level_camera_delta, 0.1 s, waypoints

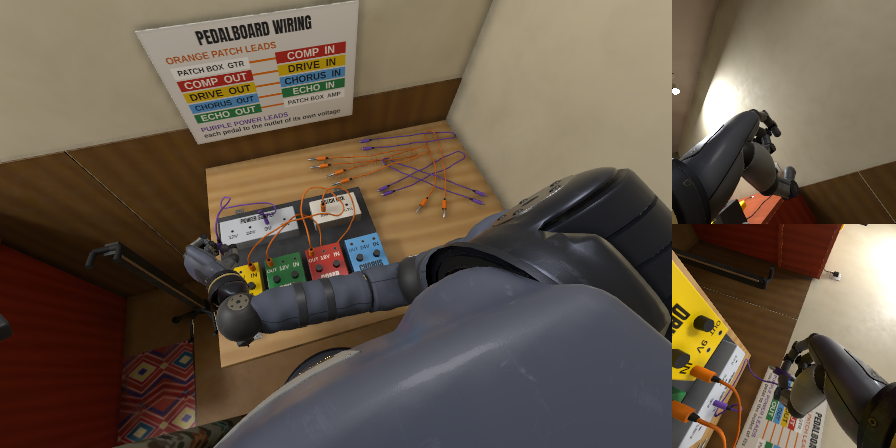R -246 569 277, 4 42 91, -100 0 4, 0, tips 18 36 106, 20 55 108, 6 45 62, -11 44 56, -22 42 51. L -505 302 155, -50 51 71, 29 86 -41, 33, tips 16 -14 110, 15 -80 110, 6 -43 74, -10 -40 66, -21 -39 60. Base. Head -35 60. Camera 739, 0 87 49, 100 0 0

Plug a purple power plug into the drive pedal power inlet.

R514562485509505499501t503519488i503482487m500500500r500500500l501499500 L500500500500500500499t500500500i500500500m500500500r500500499l500500500 B500500500 E501500
